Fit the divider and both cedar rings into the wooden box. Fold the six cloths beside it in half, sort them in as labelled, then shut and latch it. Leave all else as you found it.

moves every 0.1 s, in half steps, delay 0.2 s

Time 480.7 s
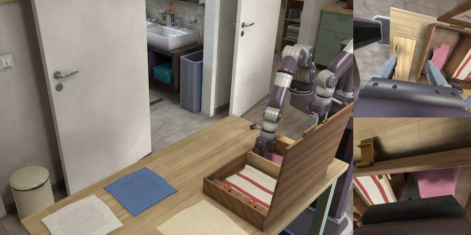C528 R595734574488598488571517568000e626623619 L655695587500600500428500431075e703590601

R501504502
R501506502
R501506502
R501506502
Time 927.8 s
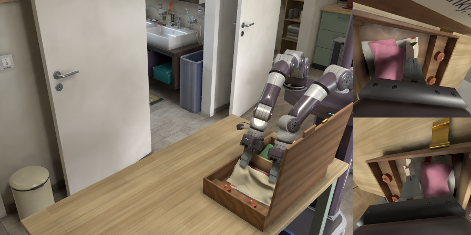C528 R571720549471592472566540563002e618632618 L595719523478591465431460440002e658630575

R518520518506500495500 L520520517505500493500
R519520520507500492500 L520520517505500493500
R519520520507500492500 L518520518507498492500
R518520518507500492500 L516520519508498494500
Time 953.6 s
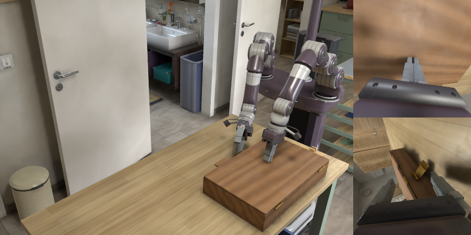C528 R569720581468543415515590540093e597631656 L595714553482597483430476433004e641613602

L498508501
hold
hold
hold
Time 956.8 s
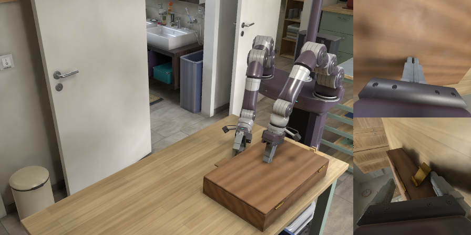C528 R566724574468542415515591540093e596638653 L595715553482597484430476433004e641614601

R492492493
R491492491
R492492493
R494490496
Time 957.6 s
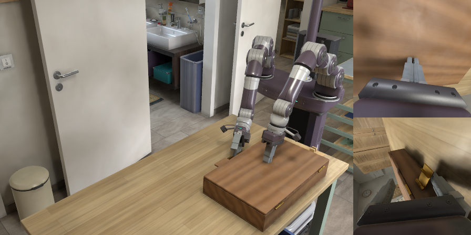C528 R564722571468543415515590540094e595637653 L595715553482597483430476433004e641614601

R494490501
R495490503
R495488503
R494488501
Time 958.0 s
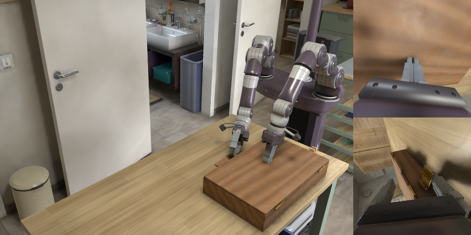C528 R562719571468543415515590540094e594635654 L595715553482597484430476433004e641614601

R492488502
R492490502
hold
hold
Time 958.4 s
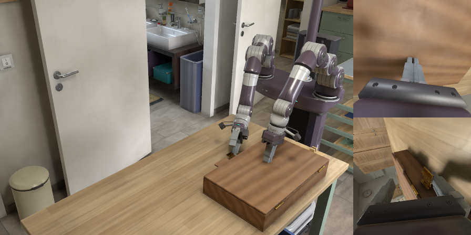C528 R562718572468543416516590540094e594634655 L595715553482597483430476433004e641614601

hold
hold
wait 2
R502500499
hold
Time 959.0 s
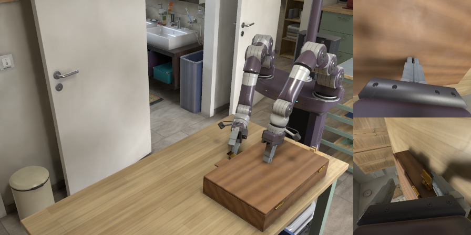C528 R561717572468542415515591540093e594634655 L595715553482597484430476433004e641614601

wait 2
R499496503
R499492503
R497490504
R496488504
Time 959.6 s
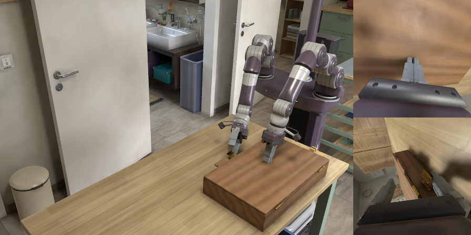C528 R561717572468542415515591540094e594633655 L595715553482597484430476433004e641614601

R496488504
R496488502
R496488502
R496486502
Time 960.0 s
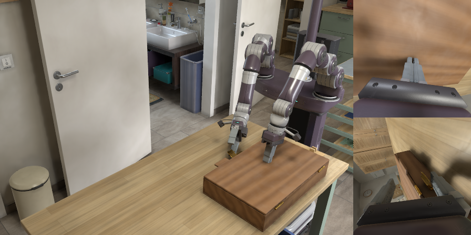C528 R560715572468542415515591540094e594631656 L595715553482597483430476433004e641614601

R497488504
R499488503
R498488501
R498486501
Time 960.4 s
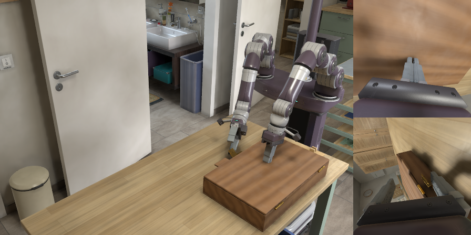C528 R560713573468542415515591540094e593629657 L595715553482597483430476433004e641614601

R498486501
R500488500
R502488499
R502488499
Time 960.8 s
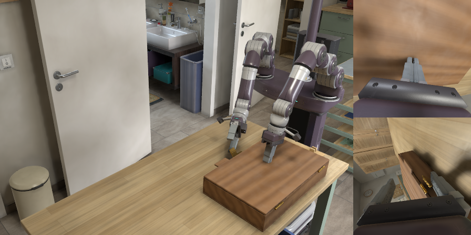C528 R559710573468542415515591540094e594627657 L595715553482597483430476433004e641614601

R504488498
R504488498
R505488497
R504488496
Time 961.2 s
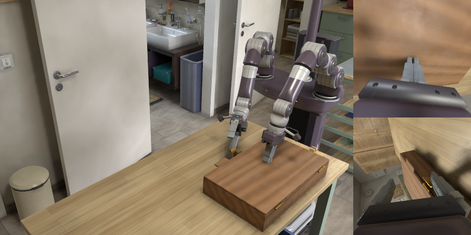C528 R560708572468542415515591540094e594626658 L595715553482597483430476433004e641614601

R504490496
R506490495
R506492495
R506492495
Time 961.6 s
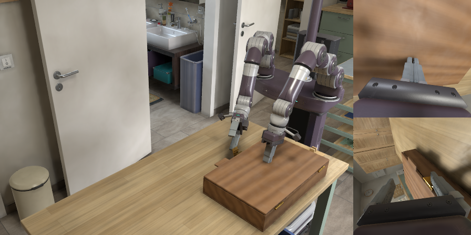C528 R561706571468542415515591540094e595624658 L595715553482597483430476433004e641614601

R508492494
R508494494
R508496494
R506498495
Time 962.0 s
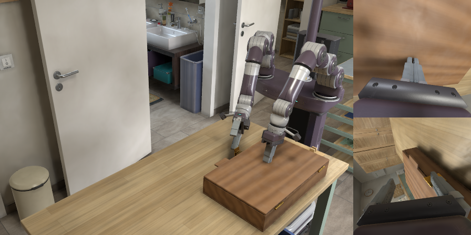C528 R562704570468543415515591540093e596624658 L595715553482597483430476433004e641614601

hold
R504496496
hold
R500500500500500500500
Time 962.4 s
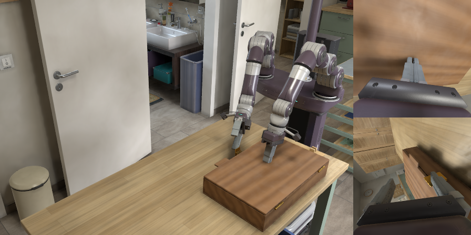C528 R563704570467543416515590540094e597624658 L595715553483597483430476433004e641614601

R500500500
hold
R502498499497500499500
hold
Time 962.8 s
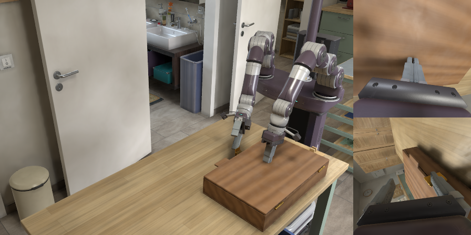C528 R563704569467543416514590541094e597624658 L595715553482597483430476433004e641614601

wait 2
R503498496
R504496494496500497500
R505496493
R507496492
R511496490
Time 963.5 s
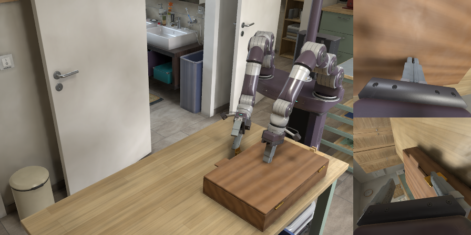C528 R562704569467542415515591540094e597624657 L595715553483597483430476433004e641614601

R511496490
R512496487
R513496487
R513496487
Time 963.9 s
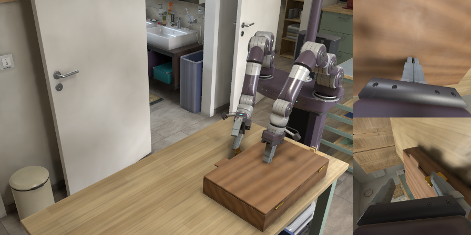C528 R563704569467543416515590540094e597624657 L595715553483597483430476433004e641614601

R515496486
R517496485
R516496483
R515498486
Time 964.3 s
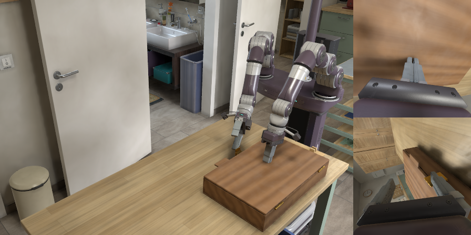C528 R563704569466543416514590541094e598624657 L595715553483597483430476433004e641614601

R515498486
hold
hold
R511498490492498493500 L498506501
R506498495491498491500 L499504503501500502510
